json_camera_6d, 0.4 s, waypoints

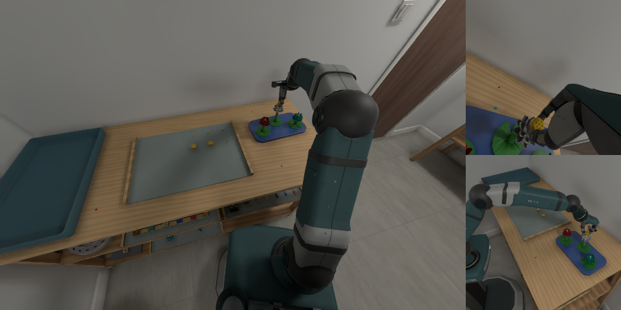R 244 -271 792, 0 60 80, 11 -79 60, 10, tips 14 27 125, 16 60 126, 7 45 70. Camera 616, 0 -61 -80
{"arm": {"position": [0.244, -0.271, 0.792], "rotation": [-0.994, -0.089, 0.067, 0.111, -0.792, 0.601], "gripper": 0.010, "thumb": [0.014, 0.027, 0.125], "index": [0.016, 0.060, 0.126], "middle": [0.007, 0.045, 0.070]}}

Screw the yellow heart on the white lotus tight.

{"arm": {"position": [0.243, -0.272, 0.791], "rotation": [-0.994, -0.085, 0.061, 0.105, -0.793, 0.601], "gripper": 0.017, "thumb": [0.010, 0.023, 0.124], "index": [0.020, 0.064, 0.126], "middle": [0.007, 0.045, 0.069]}}
